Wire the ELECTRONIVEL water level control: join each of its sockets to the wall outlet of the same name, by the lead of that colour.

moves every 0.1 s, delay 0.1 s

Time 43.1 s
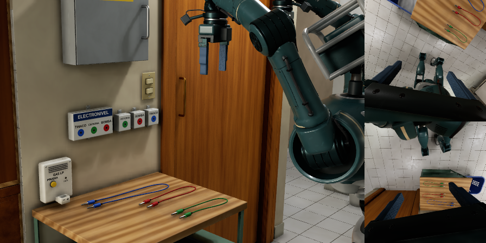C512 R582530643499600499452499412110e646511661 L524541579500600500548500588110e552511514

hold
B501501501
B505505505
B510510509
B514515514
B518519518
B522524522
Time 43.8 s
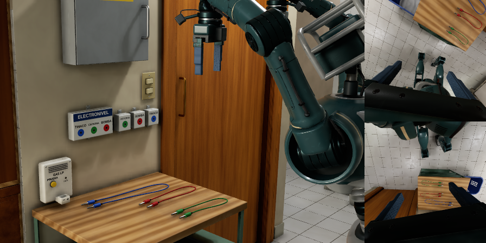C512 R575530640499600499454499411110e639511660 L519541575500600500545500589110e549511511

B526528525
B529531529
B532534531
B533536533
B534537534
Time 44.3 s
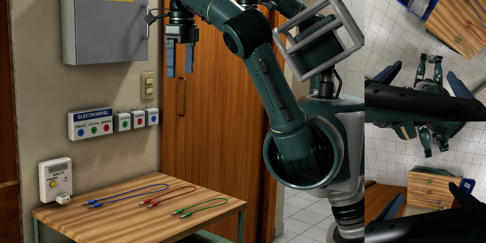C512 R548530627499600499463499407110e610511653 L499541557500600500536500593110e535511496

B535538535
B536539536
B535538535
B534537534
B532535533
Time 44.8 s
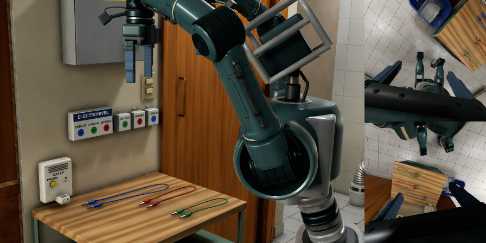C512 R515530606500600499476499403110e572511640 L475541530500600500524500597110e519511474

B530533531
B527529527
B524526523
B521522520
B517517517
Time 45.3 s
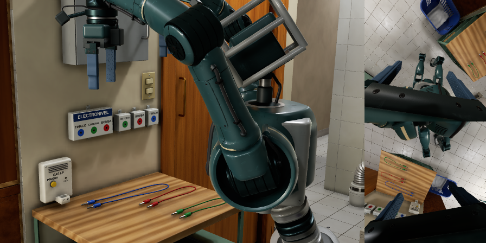C512 R489530586500600499487499401110e543511625 L458541506500600500513500599110e508511455

B512512512
B508508507
hold
hold
hold
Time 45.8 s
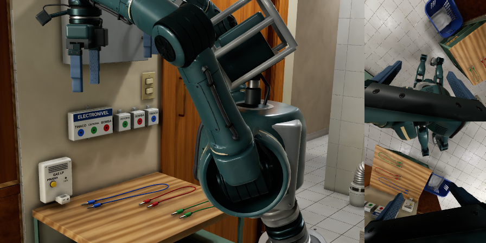C512 R480530577500600499491499400110e532511619 L452541496500600500509500600110e504511448

hold
hold
hold
hold
hold
R500505500e500505500 L500505500e500505500
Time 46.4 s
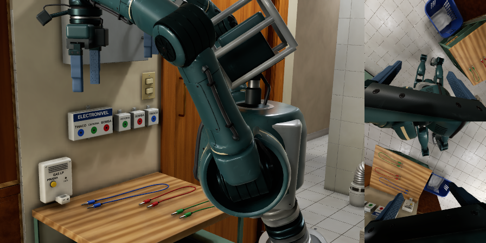C512 R481530578500600499491499400110e532511620 L452541497500600500509500600110e504511448

R500512500e500512500 L500512500e500512500
R500519500e500519501 L500520500e500519499
R500525500e500522502 L500525500e500522498
R500526500e500523502 L500526500e500522498
R500523500e500522501 L500523500e500521499
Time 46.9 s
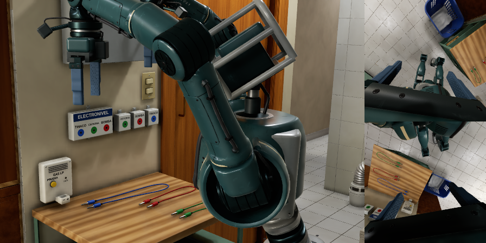C512 R481538578500600499491499400110e532518620 L452549497500600500509500600110e504518447

R500521500e500521500 L500521500e500521500
R500521500e500521500 L500520500e500521500
R500519500e500520499 L500518500e500521501
R500513500e499518496 L500513500e500519503
Re499510496 L500506500e500511503
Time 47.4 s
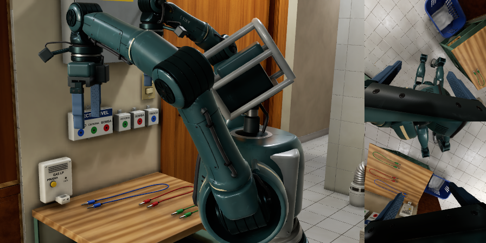C512 R481550578500600499491499400110e532529620 L452561497500600500509500600110e504529447

L500501500
hold
hold
hold
R500501500
R498502501499501500500
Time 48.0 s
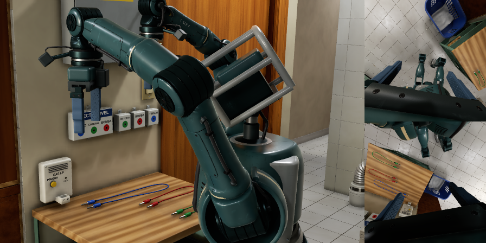C512 R481551578500600499491499400110e532532619 L452562497500600500509500600110e504532448

R494506503497503500500
R489511506495506500500e492509513
R484516509493509499500e488514520
R480521512490512499500e486519525
R476527514488516499500e486526529
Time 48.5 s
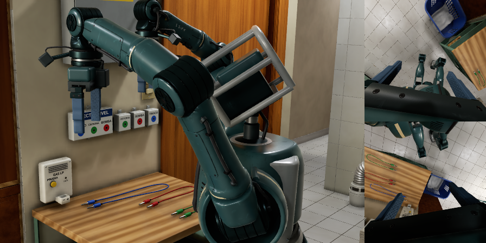C512 R476556580500600492482492402110e529535625 L452562497500600500509500600110e504532448

R474532516486519498500e486532532
R473537518484522497500e488538535
R473541521483526496500e492543536
R474545523482529494500e497548535
R476547524482532493500e504552534
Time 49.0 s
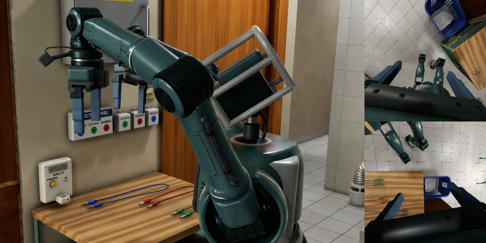C512 R462574589498594466446470421110e522554642 L452562497500600500509500600110e504532448

R479549526482534492500e510553531
R484550529482536491500e518553527
R489550531482536490500e525551522
R493549532483537489500e531547517
R498546533485536489500e536540512
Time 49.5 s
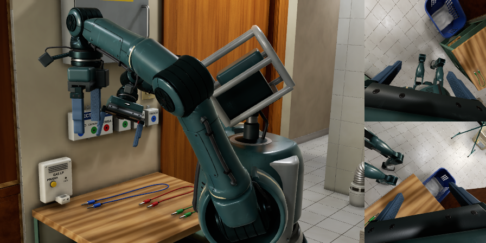C512 R452601603482580442408466482110e529582658 L452562497500600500509500600110e504532448

R502543534487535490500e538533508
R506539534488533490500
R510534532490530491500
R511528528492526493500
R512524525494522494500
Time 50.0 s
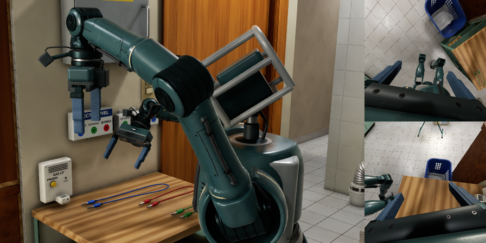C512 R453623621459571443413488547110e549599662 L452562497500600500509500600110e504532448

R511518521495518495500e524505497
R509513516496514496500e519500498
R506508510498509497500
R503504505
R501501501500501500500
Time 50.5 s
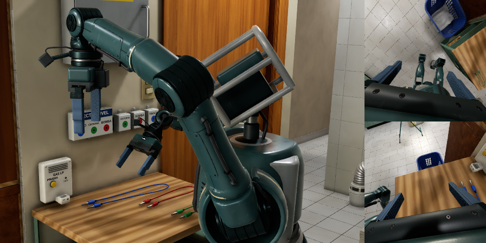C512 R459632632449571451431500572110e561602660 L452562497500600500509500600110e504532448

hold
R500500500
hold
R495503504500500500460
R486511511500500500460
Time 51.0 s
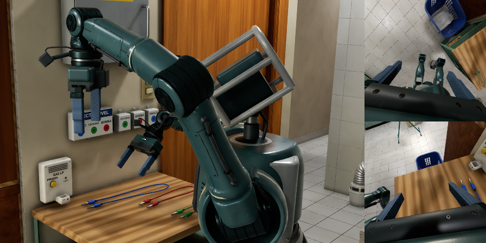C512 R459632632448571452432500573110e561602660 L452562497500600500509500600110e504532448

R477519518500500500460
R470525524500500500460
R467527527500500500460
R466528528500500500460
R465528529500500501460
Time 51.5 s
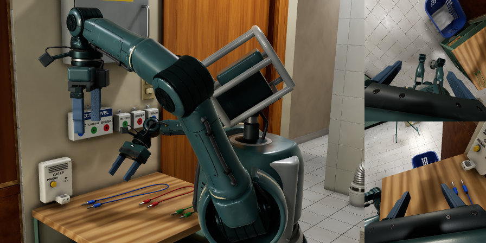C512 R446643642449571451432500573071e548600662 L452562497500600500509500600110e504532448

R465528529500500501466
R466528529
R467528529
R469526528
R474521523
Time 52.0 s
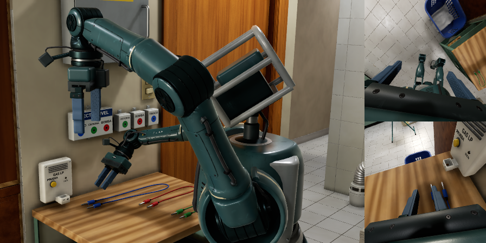C512 R428658657449571451431500573028e524602658 L452562497500600500509500600110e504532448

R483514515
R492506507
hold
hold
R500500500
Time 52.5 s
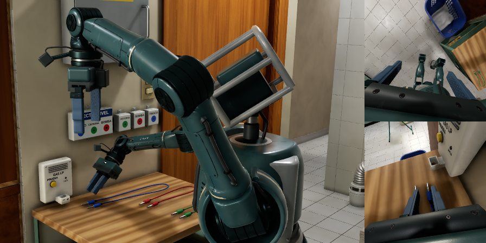C512 R420664664449571452431500573028e509608652 L452562497500600500509500600110e504532448

R500506501
R499517503499501500500
R498524504
R499525503500501500500
R500518501
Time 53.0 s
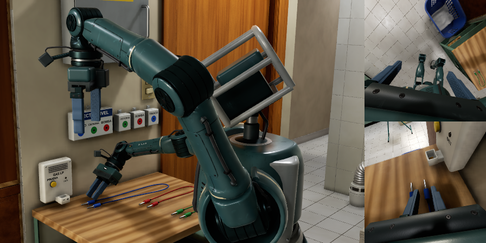C512 R419672666448571452432500573028e506612650 L452562497500600500509500600110e504532448

R500509500
hold
hold
R500501500500500500472
hold
hold
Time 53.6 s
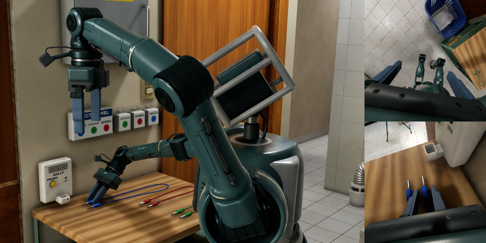C512 R419675666448571452433500574026e505614648 L452562497500600500509500600110e504532448

hold
hold
hold
R502494499
R506481497e518481513
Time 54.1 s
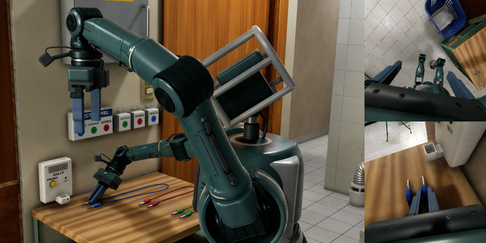C512 R419675666448571452432500574013e505614648 L452562497500600500509500600110e504532448

R513472498500503500500
R524473498500507500500
R531477499500509500500
R536477500500513500500
R540477501499516499500
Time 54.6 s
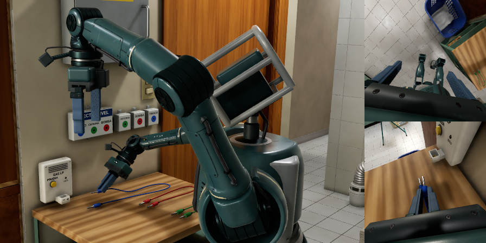C512 R430662665443571459441500581013e525603659 L452562497500600500509500600110e504532448

R542475505499518500500
R542475510500518500500
R540474517500519500500
R537475524499519499500
R534475530499519500500
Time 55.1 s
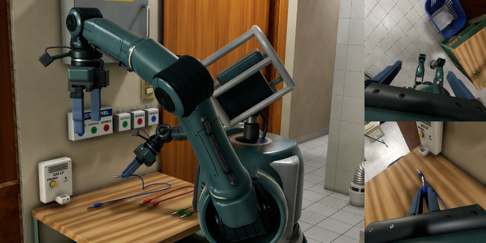C512 R452648672431570481473499596013e558601661 L452562497500600500509500600110e504532448

R532475533500518500500
R531475534500518500500e524502491
R530476535500519499500e521502492
R531476535500519500500e519499492
R532475535500519500500e517499492
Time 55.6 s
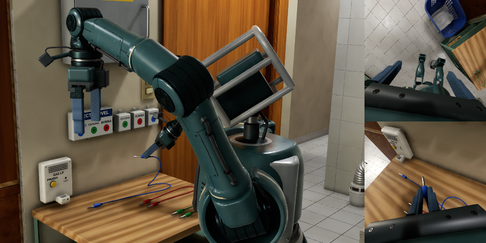C512 R469635690429570505507500600013e575601656 L452562497500600500509500600110e504532448

R532475535500519500500
R531475536500519500500
R531475536500519500500
R531475536500519500500
R526477539500519500500
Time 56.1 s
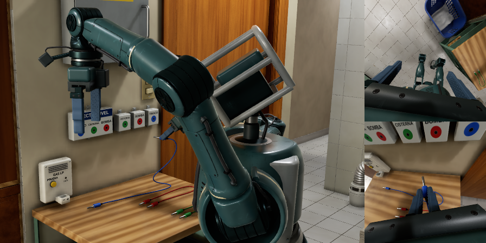C512 R486621710435570530542500591013e582599653 L452562497500600500509500600110e504532448

R519479543500519500500
R504484544500517500500e473497514
R490490543500514500500
R481495536501509500500
R478500527
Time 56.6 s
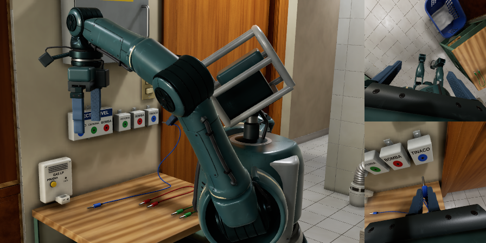C512 R489612733447570547567501574013e572597657 L452562497500600500509500600110e504532448

R484501516
hold
R498499500500500500500
hold
R499500500
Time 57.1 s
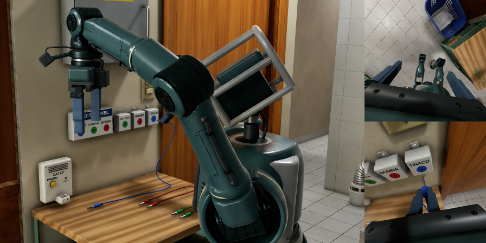C512 R484612738448570549568500573013e562597660 L452562497500600500509500600110e504532448

hold
hold
R496499505
R491497511
R491498509
R495499505501501500500
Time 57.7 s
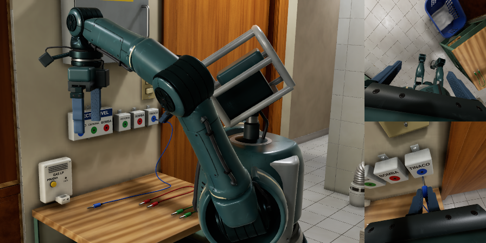C512 R482611740447570548568500573013e557597661 L452562497500600500509500600110e504532448

R497499504
R495500504
R493500506
R491500508
R489500510
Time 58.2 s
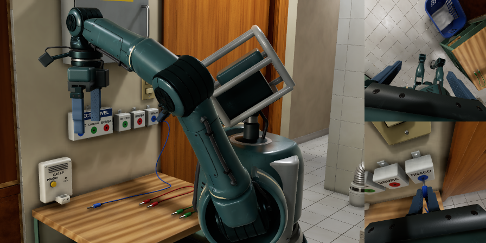C512 R479611743448570549569500573013e552597661 L452562497500600500509500600110e504532448

R488499512
R488500512
R487500512
R489500510502500502500
hold
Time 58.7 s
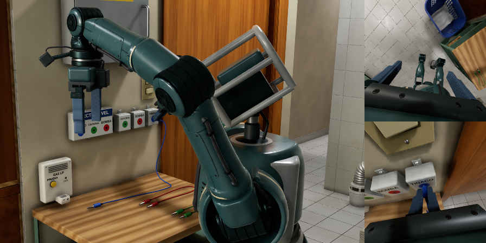C512 R475611747449571548568500573013e541597661 L453562496500600500509500600110e504532448

R496499503
R500499500
R501499499
hold
R500499499
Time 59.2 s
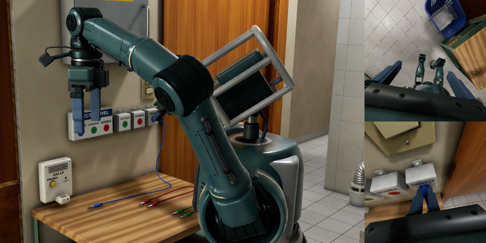C512 R475611747448570549568500573013e543597662 L452562497500600500509500600110e504532448

hold
R500499499500500501516
hold
hold
hold
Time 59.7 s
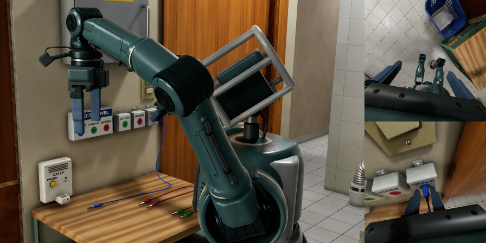C512 R475611747447570549568501573028e544597662 L452562497500600500509500600110e504532448

R501500500
R506493492
R512485483500499500500
R514486470500495500500
R510492458500490500500
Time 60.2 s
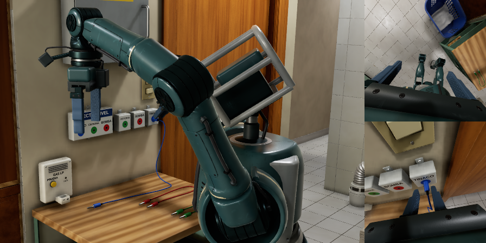C512 R478607742447569548567500574029e549597662 L452562497500600500509500600110e504532448

R505500450500485499500e544501491
R501505447500482499500e536503491
R496509447500481500500
R493513449499481500500
R488517451499480500500
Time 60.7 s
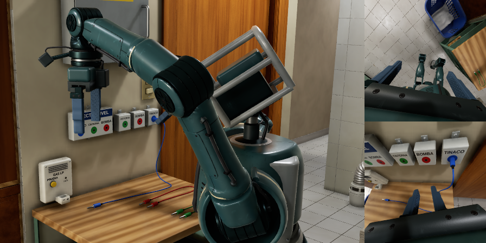C512 R480609715436570532544499590029e571597658 L452562497500600500509500600110e504532448

R483521454500480500500
R479524458500480500500
R477526462500481500500e497505502
R474529466499481500500e491505505
R471530469499481500500e485503507
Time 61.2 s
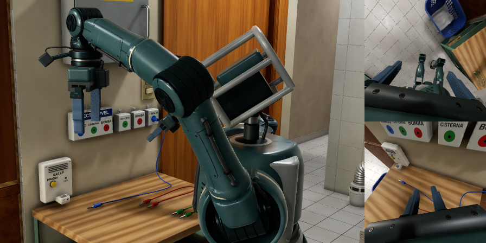C512 R470622692429570507510500600029e575599656 L452562497500600500509500600110e504532448

R471531470500481500500e480501509
R471531471500481500500e478502509
R471531472500481500500e474501508
R471531472500481500500e471501508
R471531473500481500500
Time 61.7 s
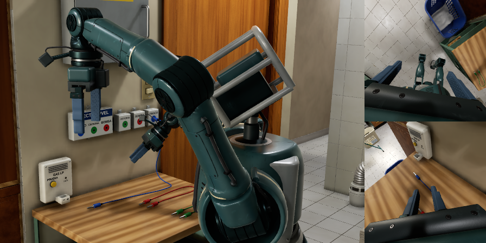C512 R455639676431570481474500597029e564600659 L452562497500600500509500600110e504532448

R471531474500482500500
R470532476500482500500
R469532479500481500500
R467533481501482500500e448505499
R466533484501484500500e445507494
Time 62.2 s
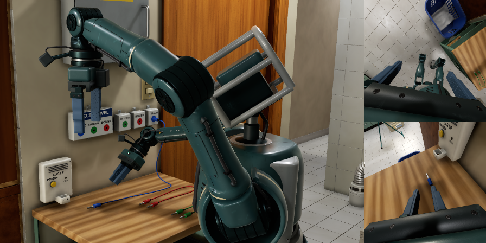C512 R439656662442571459442501582029e543601662 L452562497500600500509500600110e504532448

R469528490500489501500
R474523495500494500500
R484514498
R494505499
hold
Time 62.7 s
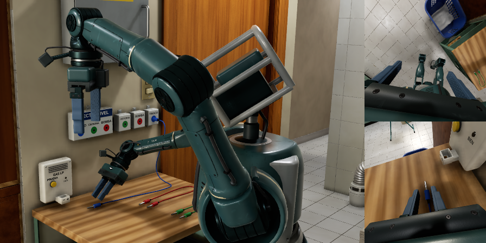C512 R426668658449571451431500572029e520606657 L452562497500600500509500600110e504532448

hold
hold
hold
R500507501
R500514501500501501500
R500516501
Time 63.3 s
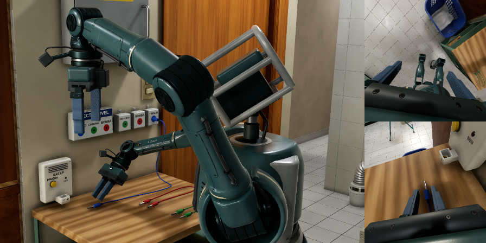C512 R426669658449571452431500573029e520607657 L452562497500600500509500600110e504532448

R500514501
R500509501
hold
R500500500
hold
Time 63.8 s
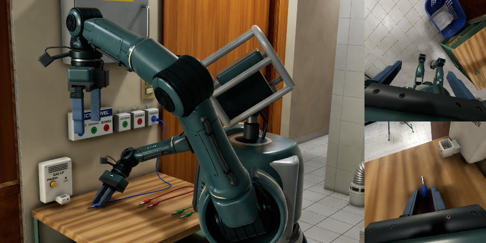C512 R426675658448571452432500573029e518609656 L452562497500600500509500600110e504532448

R500500500500500500471
hold
hold
hold
hold
hold
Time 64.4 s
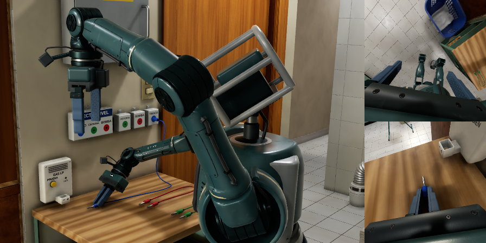C512 R426675658448571452432500573013e518609656 L452562497500600500509500600110e504532448

R500497500
R502485498500501500500
R504472497500503500500
R508468494500509499500
R511471491500515499500
R512473490500519500500
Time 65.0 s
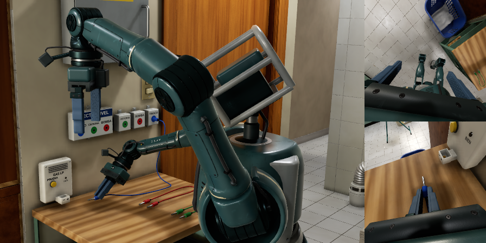C512 R428665657445571456437500578013e526605659 L452562497500600500509500600110e504532448

R511474490500520500500
R509473492499519500500
R507472494499519500500
R506471496500520500500
R505471498500520499500
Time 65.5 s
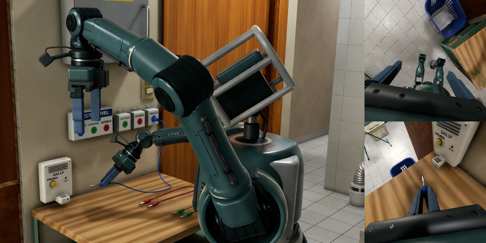C512 R433650652433570477468500595013e544600662 L452562497500600500509500600110e504532448

R503470501500520499500
R501469502500521500500
R500469503500521501500
R500469504500520501500
R499469505499520500500
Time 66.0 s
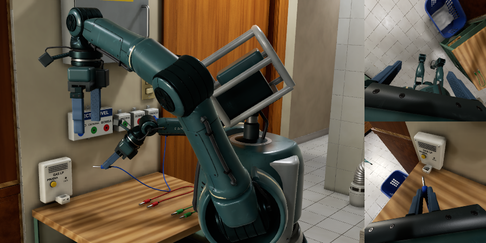C512 R435634652429570504504499600013e548599662 L452562497500600500509500600110e504532448

R498469505499520500500
R495471508500520500500
R493473511500520500500
R489477515500520500500e471486496
R485481518500520500500
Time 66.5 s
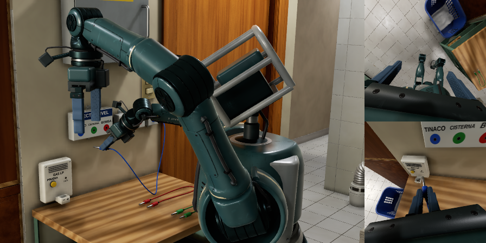C512 R433618656435570529540500592013e538596661 L452562497500600500509500600110e504532448

R481486522500519500500
R479493524500518500500
R478497524500512500500
R479500522
R487501514501501500500
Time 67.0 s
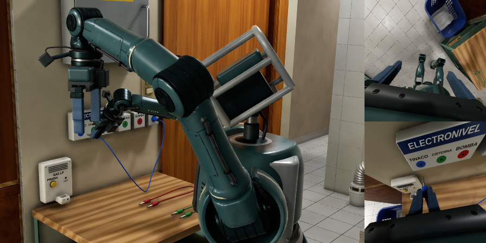C512 R422611668447570548567500574013e522590657 L452562497500600500509500600110e504532448

hold
hold
R500500500
hold
hold
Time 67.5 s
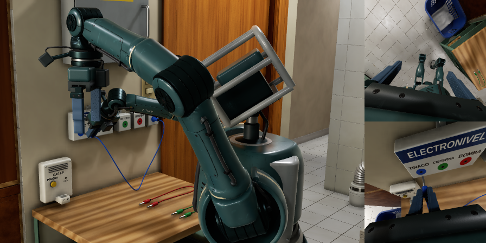C512 R419612671448570549568499573013e519589656 L452562497500600500509500600110e504532448

hold
hold
hold
hold
hold
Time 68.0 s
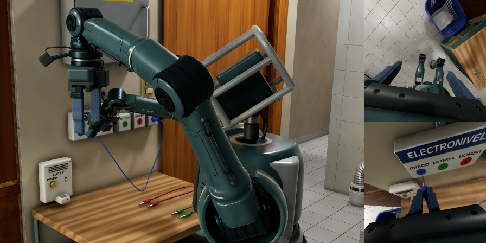C512 R418612671448570549568500573013e519590656 L452562497500600500509500600110e504532448

hold
hold
hold
hold
hold
